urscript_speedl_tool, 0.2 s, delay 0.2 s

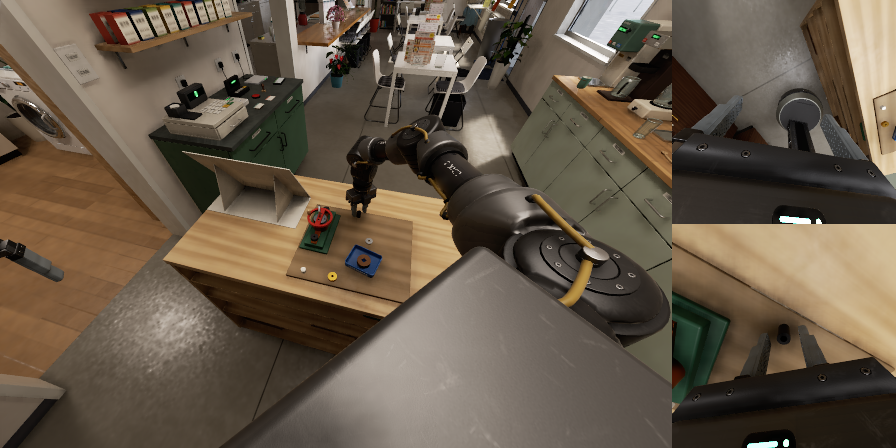R 96 672 643, 0 100 -1, 88 0 47, 40. L -542 354 154, 0 100 0, 82 0 57, 110. Head -35 49. Camera 715, 0 76 65, 100 0 0

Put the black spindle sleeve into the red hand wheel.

speedl(in_tool([0.000, 0.004, 0.003, 0.00, 0.00, 0.00]), a=5) # right
rq_move(163) # right
speedl(in_tool([0.000, 0.000, 0.000, 0.00, 0.00, 0.00]), a=5) # left
rq_move(0) # left
set_head([0.00, 0.00])
